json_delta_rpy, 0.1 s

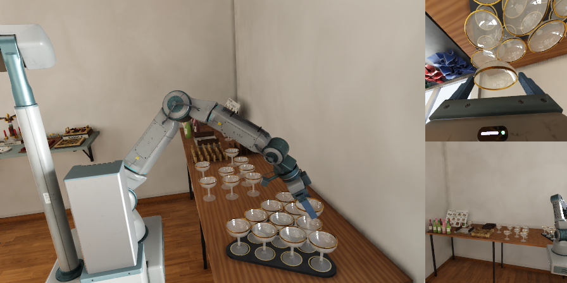R -110 -629 218, -15 -48 -87, 95 -33 1, 100. Base. Camera -855 -195 729, 94 -15 -31, -18 -98 -6

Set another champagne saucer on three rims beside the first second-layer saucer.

{"arm": {"position": {"x": 3.0, "y": 0.6, "z": 14.4}, "rotation": {"roll": 0.5, "pitch": -0.1, "yaw": 0.5}}}
